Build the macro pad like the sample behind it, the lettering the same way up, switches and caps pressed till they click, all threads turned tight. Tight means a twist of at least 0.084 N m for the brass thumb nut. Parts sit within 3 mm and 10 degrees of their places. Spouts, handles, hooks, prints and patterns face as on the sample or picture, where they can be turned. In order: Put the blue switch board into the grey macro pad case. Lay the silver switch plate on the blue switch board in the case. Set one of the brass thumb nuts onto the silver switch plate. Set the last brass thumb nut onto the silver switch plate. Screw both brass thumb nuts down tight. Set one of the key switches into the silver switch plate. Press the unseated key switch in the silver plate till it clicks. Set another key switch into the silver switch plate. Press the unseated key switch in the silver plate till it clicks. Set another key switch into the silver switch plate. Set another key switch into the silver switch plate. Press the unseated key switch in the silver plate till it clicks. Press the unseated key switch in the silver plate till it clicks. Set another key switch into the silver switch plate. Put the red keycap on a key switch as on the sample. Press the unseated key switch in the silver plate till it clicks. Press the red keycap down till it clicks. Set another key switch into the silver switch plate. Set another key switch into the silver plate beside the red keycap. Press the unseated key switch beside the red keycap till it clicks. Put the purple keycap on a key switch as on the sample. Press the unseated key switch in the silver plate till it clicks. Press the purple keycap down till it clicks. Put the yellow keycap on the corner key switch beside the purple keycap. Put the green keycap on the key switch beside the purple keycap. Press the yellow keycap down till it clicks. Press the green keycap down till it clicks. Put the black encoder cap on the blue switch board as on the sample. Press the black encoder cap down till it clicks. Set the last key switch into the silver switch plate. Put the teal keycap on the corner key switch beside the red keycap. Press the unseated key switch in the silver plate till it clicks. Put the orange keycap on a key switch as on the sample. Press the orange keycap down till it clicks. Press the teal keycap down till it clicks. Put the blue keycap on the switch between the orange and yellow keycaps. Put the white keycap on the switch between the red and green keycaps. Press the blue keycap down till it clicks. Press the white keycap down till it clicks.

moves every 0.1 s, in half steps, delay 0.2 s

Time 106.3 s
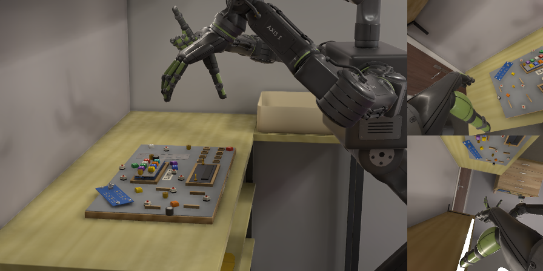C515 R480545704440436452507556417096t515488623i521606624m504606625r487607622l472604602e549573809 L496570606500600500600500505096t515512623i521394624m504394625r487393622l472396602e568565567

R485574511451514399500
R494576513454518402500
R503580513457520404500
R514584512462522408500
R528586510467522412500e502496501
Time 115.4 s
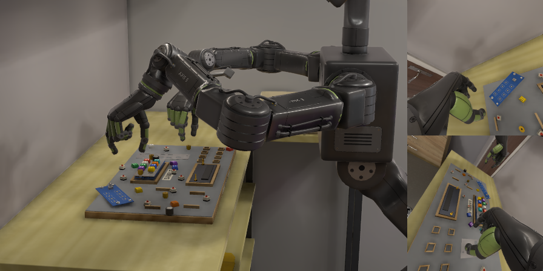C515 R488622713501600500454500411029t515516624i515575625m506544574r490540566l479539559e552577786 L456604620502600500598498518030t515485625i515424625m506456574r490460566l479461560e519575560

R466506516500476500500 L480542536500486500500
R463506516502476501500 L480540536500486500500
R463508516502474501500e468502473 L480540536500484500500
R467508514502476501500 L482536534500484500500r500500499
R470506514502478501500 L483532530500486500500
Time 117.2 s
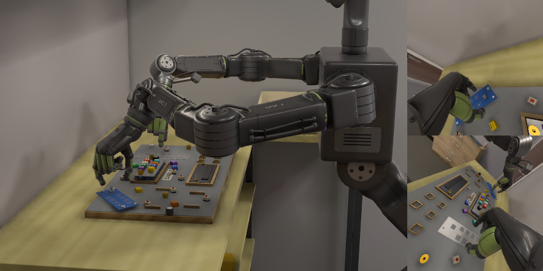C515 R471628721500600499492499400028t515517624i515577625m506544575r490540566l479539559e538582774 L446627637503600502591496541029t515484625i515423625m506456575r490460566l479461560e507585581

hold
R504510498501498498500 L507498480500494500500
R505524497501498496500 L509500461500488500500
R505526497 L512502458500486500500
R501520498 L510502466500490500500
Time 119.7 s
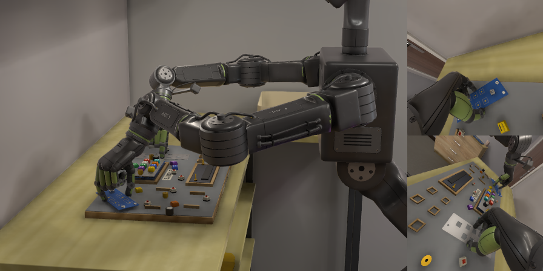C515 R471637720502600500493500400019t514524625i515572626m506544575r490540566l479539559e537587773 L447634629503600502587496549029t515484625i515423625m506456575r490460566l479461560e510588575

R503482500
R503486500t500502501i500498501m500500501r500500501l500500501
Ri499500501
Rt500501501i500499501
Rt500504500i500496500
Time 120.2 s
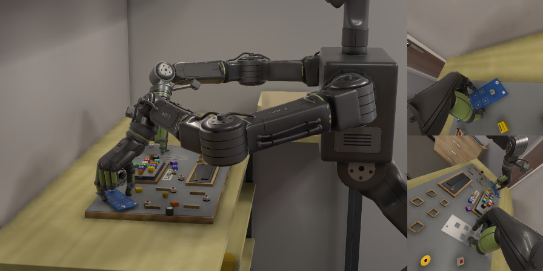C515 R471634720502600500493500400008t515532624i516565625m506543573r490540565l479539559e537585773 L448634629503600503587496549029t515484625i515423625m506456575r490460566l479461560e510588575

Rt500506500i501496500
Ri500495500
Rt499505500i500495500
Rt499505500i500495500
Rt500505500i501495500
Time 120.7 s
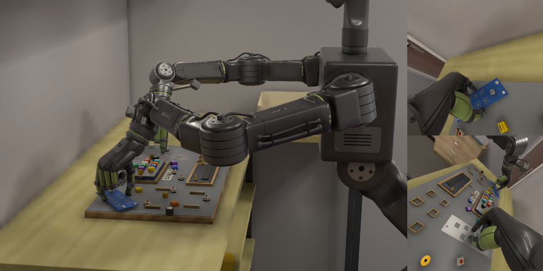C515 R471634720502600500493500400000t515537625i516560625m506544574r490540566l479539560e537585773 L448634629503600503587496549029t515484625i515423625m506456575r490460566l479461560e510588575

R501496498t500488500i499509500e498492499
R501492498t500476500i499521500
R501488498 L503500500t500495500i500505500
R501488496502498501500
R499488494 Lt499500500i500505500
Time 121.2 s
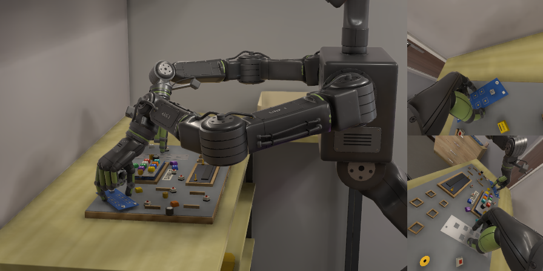C515 R471633720502600500493500400017t515525625i515570626m506544574r490540566l479539560e537584773 L448634629503600503587496549029t515483625i515423625m506456575r490460566l479461560e510587575

Lt500501500i500506500
R501494498
R501496498 Li500507500
R501498498 Li500508500
Li500508499
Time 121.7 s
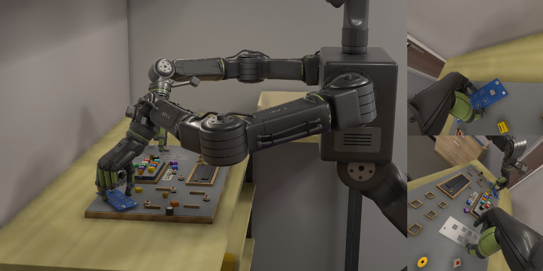C515 R471631719501600500494501400029t515517625i515577626m506544574r490540566l479539560e537583773 L447634629502600503587497549028t515484625i515426626m506456575r490460566l479461560e510587575

Li501509499
L503500500t500496499i501507498m500500499l500500499
Lt500491499i501511498m500500497r500499498l500500498
Lr500500497l501500497
L504498501m500500497r500500497
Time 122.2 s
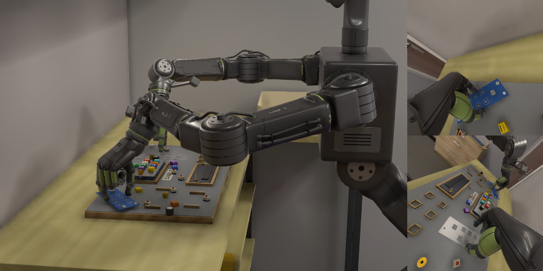C515 R471631719502600500494501400029t515517625i515577626m506544574r490540566l479539560e537583772 L447634629502600502587497549024t515482624i515431626m506456574r490460566l478461559e510587575

L503498500m500500497r500500497l501499497
L503496500m500500497r500500497
L503492500m500500497r500500497l500500498
L503486500m500500497r500500497l500500498
L501482498
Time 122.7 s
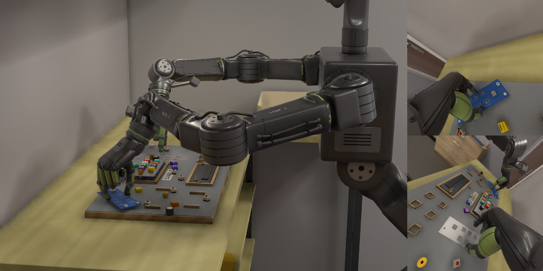C515 R471631719502600500494501400029t515517625i515577626m506544574r490540566l479539560e537583772 L448633629503600503587496549022t515481625i515432626m506456569r490460561l479460555e510587575

L501482498m500500497r500499498l500499498
hold
hold
Lm500499499r499498499l500499499
hold
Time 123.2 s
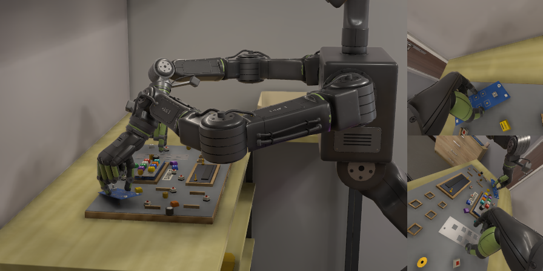C515 R471631719502600500494501400029t515517625i515577626m506544574r490540566l479539560e537583773 L448630629503600503587496549022t515481625i515432626m507456564r490459558l478459552e510586575

R503502500
R503514500499498502500 L501496498503500503500
R503522500 L503496497506500505500
R503520500 L504496495509500505500
R501516498 L505496497512500507500
R501510498 L505496497514498509500
R503506500 L504496495513498506500
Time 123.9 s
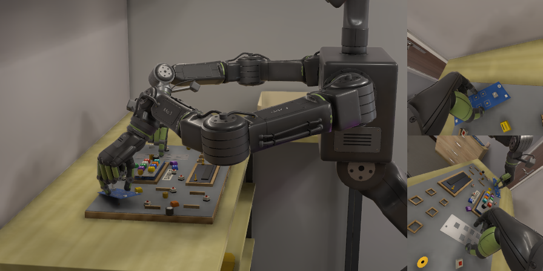C515 R471636719501600500494500400029t515517625i515577626m506544574r490540566l479539560e537586773 L448630628500600507587497549022t515481625i515432626m507455564r490457557l478459552e511587572

R503504500 L503496497512500505500
L503498500509500505500
R503504500498500499500
hold
Rt501501500
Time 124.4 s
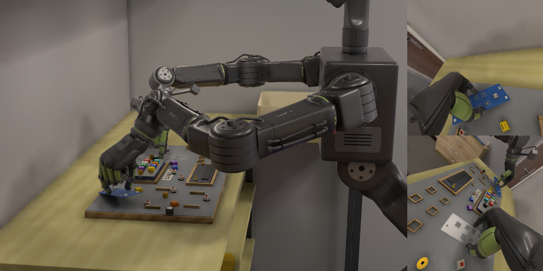C515 R471637719501600500494500400029t514516625i515577626m506544574r490540566l479539560e537586772 L448630628494598518587497549022t515481625i515432626m507455564r490457557l478459552e515588567

hold
hold
Rt501505500i500496500 L500496503497506500500
Rt501506500i500494500 L496496507496514499500
Ri500494500 L494498513493524499500
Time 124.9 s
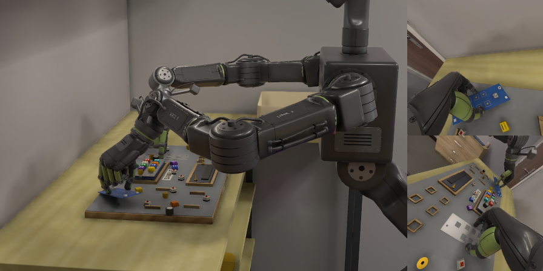C515 R471637719501600500494500400029t514516625i515577626m506544574r490540566l479539560e537586772 L448630628494598518587497549022t515481625i515432626m507455564r490457557l478459552e515589567

Ri500494500 L492500519490532499500
Rt501506500i500494500 L491502526487542500500e492490509
Ri500494500 L490502528486548501500e492490509
Rt500507499i500493499 L490502528487548503500e493496512
Rt501508499i500498499 L491504526487544503500e494498510
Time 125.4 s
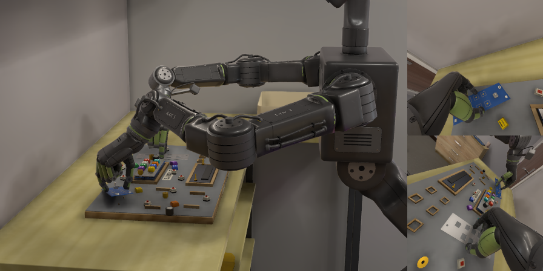C515 R471637719501600500494500400024t515517625i515570626m506544574r490540566l479539560e537587772 L446630632498599511597499525022t515481625i515432626m507455564r490457557l478459552e514587569

R503502500 L495506519489534504500e495500509
R503498500t501506499i501494499 L498508514495524503500e499500502
R503494497t501510498i501490498m500500497r500500497l500500498 L499508507499514502500e499500502
R504490498 L502508501e499508504
R503484500m500500497r500500497l500500497 L503504500e499508504
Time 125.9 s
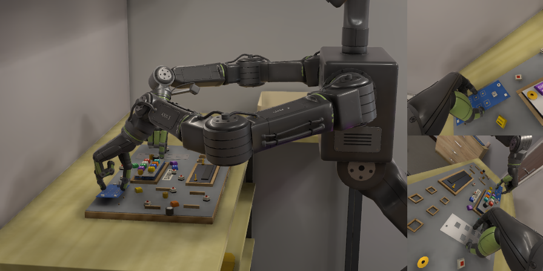C515 R471637719501600500494500400021t515520625i515568626m506544574r490540566l479539560e537586772 L443632638498600500599502489022t515481625i515432626m507455564r490457557l478459552e512586571

R502482501i500496499m500500497r500500497 L503502500e499500502
R503486500t499500502i499501502m500500503r500500503l500500502 Lt500495499i501504499m500500502r500500502l500500501e499500502
L501498498t500499499i501496499m500501503r500502504l501502503
Rt500502501i500499501 Lt500502500i500492500m500500506r500502507l500501505
Rt500506500i501495500 Li500491500m500500506l500501503
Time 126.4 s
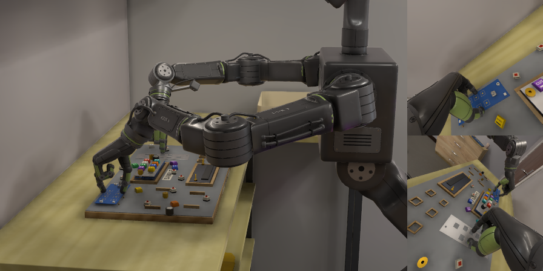C515 R471634719501600499494499400007t516528623i516558624m506543570r491540563l479539557e537585773 L443634638498600500599502487022t515481625i515432626m507455564r490457557l478459552e512587571

Rt500507500i501495500 Li500494500m500500506r500501505
Rt500506500i501495500 Li500498500m500501505r500500502l501500502
Rt500506500i500495500
Rt500506500 Lr500500501
Rt500506500 L503496500l500500501
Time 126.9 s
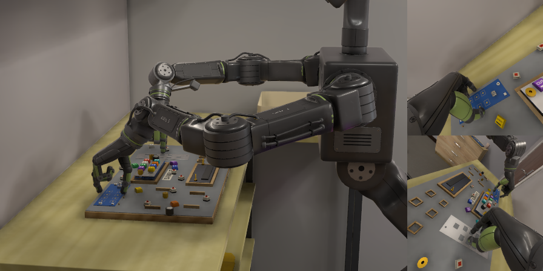C515 R471634719501600499494499400000t515534625i517554626m506544574r490540566l479539559e537585773 L443634638498600500599502487028t515483625i515423625m507456573r490460566l478460557e512587571

L503494500
Rt500506498i501494498m500500499r500500499 L506494499l500501501
Rt500507497i501492497m500500497r500500497l500500497 L507496501
Rt500505498i501494498 L506500499
Rm500500497r500500497 L504502498
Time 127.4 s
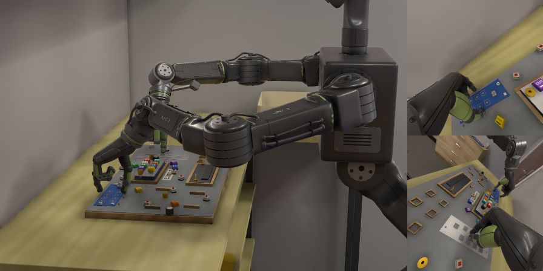C515 R471634719501600499494499400000t515540625i516552626m506544574r490540566l479539559e537585773 L444633638498600500599502487028t515483625i515423626m507457575r490460566l478460559e512587571

Rm500500497r500501498l500501498 L503502500
Rt501504498r499501498 L502502501
hold
Ri501496499m500500499r500501499
Rt500504499 L501498498
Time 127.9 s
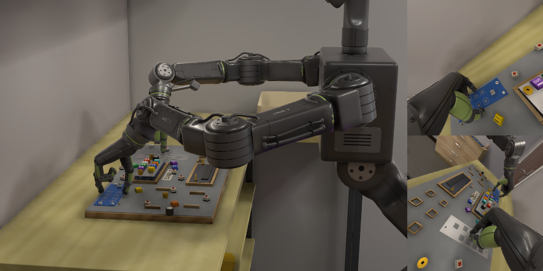C515 R471634719501600499494499400000t515540624i517551625m506544569r490541562l478540555e537585773 L444634638498600500599502487028t515483625i515423626m507457575r490460567l478461559e513587571

hold
Lt500497500i500503500
Rt500501499i500501500m500500501 Lt500494500i500505500
Rt500489500i499513501m500500503r500500502l500500502 L500498503i500505500
Rt500479500i498523501m500500505r500499505 L500498503500502500500t500495500i500506500
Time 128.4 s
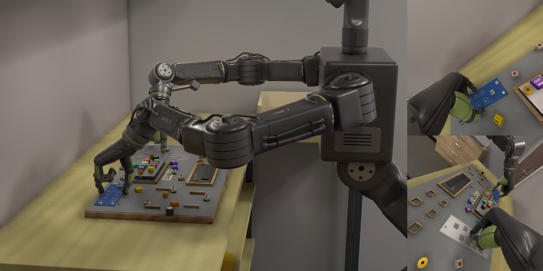C515 R471634719501600499494499400000t515539624i517551625m506544568r490542561l478540555e537585773 L444634638498600500599502487027t515482625i515425626m507457575r490460567l478461559e513588571

Rt500479500i498527500m500500505 Lt500495500i500506500
R503500500i499516499m500500502l500500502 Lt500495500i500503500
Rm500500501 Lt500497499i500503499m500500499
R503500500503500500500 Lt501493498i501508498m500500498r500500498l501500499
Rm500500501l501499501 Lt500492498i501509498m500500497r500500497l501499497
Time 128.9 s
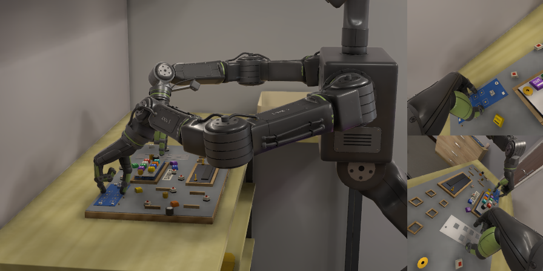C515 R471634719501600499494499400028t515517624i515577626m506544574r490541566l478540558e537585773 L444634639498600500599502486020t515478625i515430626m507457575r490460567l478461559e512588571

R501498498t500501500 Lm500500497
Lm500500497r500500497l501500498
R501500498 Lt500496500i500503500m500500497r500500497l500500498
Lm500500497r500500497l500500498
L501498498t500497500i500503500m500500497r500500497l500500498
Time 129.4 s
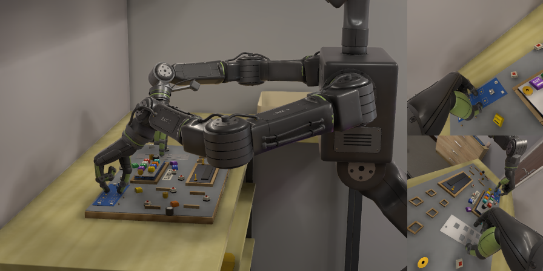C515 R471635719502600500494501400029t515517624i515577626m506544574r490540566l479539559e537585772 L444634639498600500599502486008t515470623i516438624m507457570r490460563l479460556e512588571

Lt500496499i500503499m500500497r500499497l500499498
Lt500496499i500504499m500500497
Lm500499498l500499499
Lr500499499
Lt500499500r500499499
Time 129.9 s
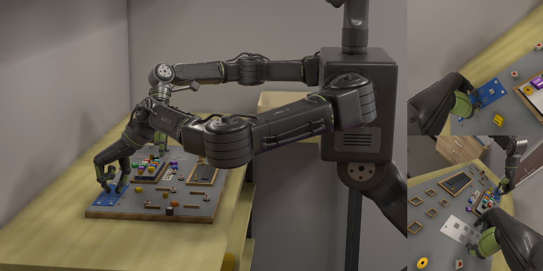C515 R471635719502600500494501400028t515517624i515577626m506544574r490540566l479539559e537585772 L444634639498600500599502486001t515466623i516443623m507456565r490459559l478459553e512588571

Lt500501502i500498502m499501510r500501508l501502507
Lt500500502r500501508
Lt500499501i500500501
Lt500497501i500503501m500499502
Lt500496500i500504500
R501500498 Lt500495500i500505500
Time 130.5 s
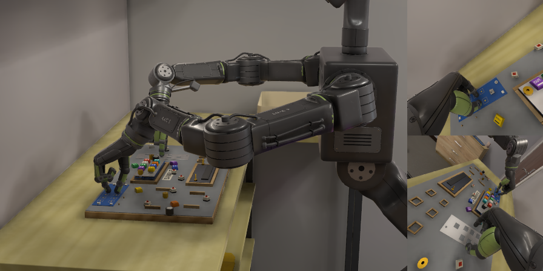C515 R471635719502600500494501400028t515517624i515577626m506544574r490540566l479539559e537585772 L444634639498600501599502486000t515464624i516442625m506457574r490460566l479461559e512587571

Lt500494500i501506500
R501502498 Lt500498499i500502499
R503506500 Lt500493498i501507498m500500498r500500498l500500499
R503508500 Lt500490497i501509497m500500497r500500497l500500497
R502508501 Lt500492498i501505498m500500497r500500497
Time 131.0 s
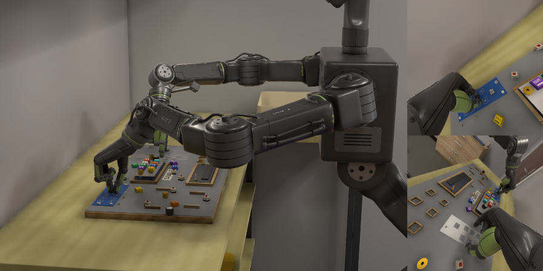C515 R471635719502600500494501400028t515517624i515577626m506544574r490540566l479539559e536586772 L444634639498600501599502486000t515460625i517448626m506456574r490460566l479461560e512587571

R500506500 Lt500494499i500502500m500500497r500500497l500499498
R501502498 Lt500496499i500501500m500500499r500499500l500499500
Lt501492498i501504499m500500501r500500501l500500501
Lt500493498m500500499r500499500l501500500
Lt500491497i501508497m500500498r500500498l501500498
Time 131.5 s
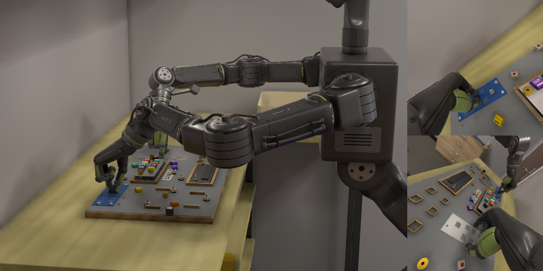C515 R471637719501600500494500400028t515517624i515576625m506544574r490540566l479539559e537587772 L444634639498600501599502486000t515459625i517448626m506456571r490459563l478460557e512587571

Lt500494498i500505498
Ri499500500 Lr500500499l500500499
Li501505498
Rt500505500i500495500 L501498498
L501494498r500500499
R502500501503500500500i500495500 L500490500t501498499i501503500r499500500
R502500501t500504500i500494500 L497486503t500510500i499492501m500500502r500500502l500500502
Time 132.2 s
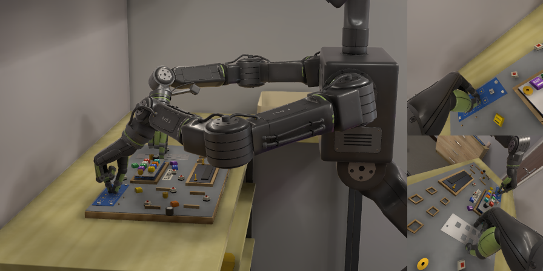C515 R471637719502600500495500400027t515518624i515576626m506544574r490540566l479539559e537587772 L444634639499600500599502486000t515458625i516447626m506456569r490459561l479460555e512587571

L497488503t500522500i499479501m500500504l500501503
Rt500503500i500493499 L499492502t500524500i498476500m500500505r500500502
Rt500498500i500492499 L500494500i499483499m500500502r500500502l500500502
Ri500496500 L503494500m500500502r500500502
Rt501503499i501495499m500500499r500500499 L503494500m500500501r500500502
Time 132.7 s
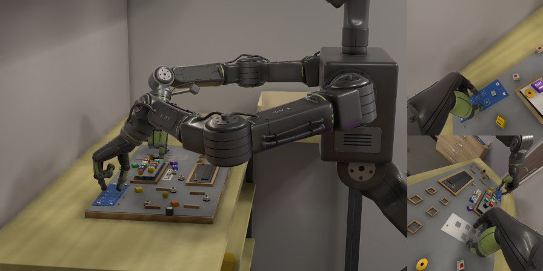C515 R471637718502600501495501400020t515523624i515572626m506544574r490540566l479539559e536586772 L443632639498600501599502486018t515476625i516430627m506456573r490459563l478461558e512587571

Rm500500497r500500498l500500498
Rt500505500i501495499r500500497
R503500503500500500500m500500497l500500498 L503496500
Ri500495499m500500498r500501498l500500498 L503494500t500499500i500501500
Rm500500498
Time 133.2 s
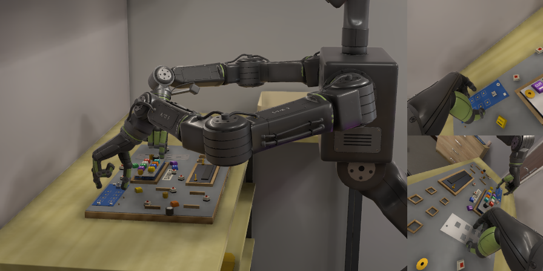C515 R471637718502600501494501400020t515522624i515570626m506544572r490540564l479540558e536586772 L443631639498600501599502486030t515484624i515422626m506456574r490459566l478461559e512586571

L500496500
L500496500
L502496501
hold
hold
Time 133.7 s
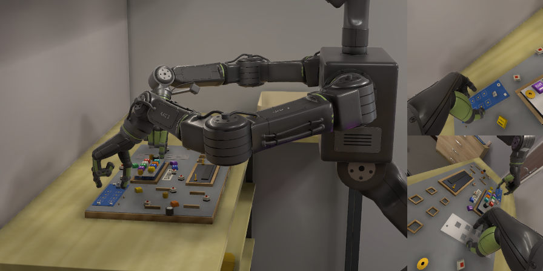C515 R471637719502600501495501400020t515523625i515570626m507544569r490541562l479540556e536586772 L443631639498600501599502486028t515483624i515423626m506456574r490459566l478461559e512586571

hold
hold
hold
L502498501
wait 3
R502500501
R502498501
hold
R503496500
R503494500t500502500
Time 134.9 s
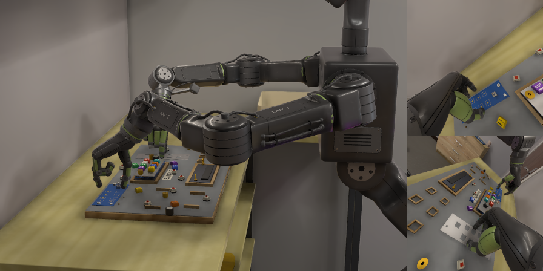C515 R471637719502600501495501400016t515525624i515568625m507544569r490541562l479540556e536586772 L443631639498600500599502486028t515483624i515423626m506456574r490459566l478461559e512586571

R503490500i500498500r499500499
R501488498t500502499i500498500
R501488498t500504500i500498501m500500505r500499504l500500504
Rt500504500i500497500
Ri500496500
